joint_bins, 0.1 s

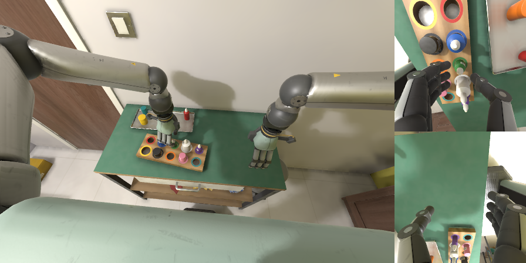R joints 104 45 -115 125 -72 0 -12, 415 -205 941, -2 0 -100, -100 0 2, 105, tips 0 -62 145, 23 60 147, 0 60 147, -23 60 147. L joints 101 33 -119 110 -64 1 -35, 475 155 905, 0 -2 -100, 94 -35 1, 38, tips 0 29 145, 23 -27 147, 0 -27 147, -23 -27 146. Torso joints 776. Base. Head 5 56. Camera 126 6 1490, 55 5 -83, 9 -100 0

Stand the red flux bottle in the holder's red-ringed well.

128 128 128 128 128 128 128 213 128 128 128 128 128 128 128 128 128 128 128 128 129 126 130 122 126 132 128 80 128 129 128 128 127 128 128 128 128 128 128 128 128 128 128 128 128 128
